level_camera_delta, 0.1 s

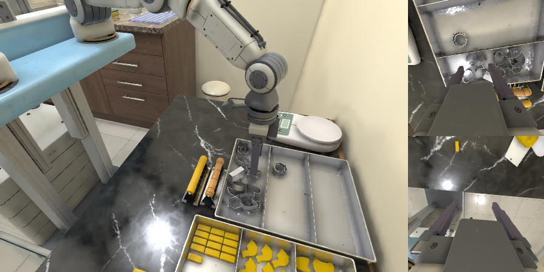R -299 230 88, 0 100 0, -29 0 -96, 80. L 144 417 389, 8 100 -3, -35 0 -94, 59. Camera 473, 0 65 76, 100 -1 0

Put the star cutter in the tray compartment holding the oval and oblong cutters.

R500500500 L481438514501500502521
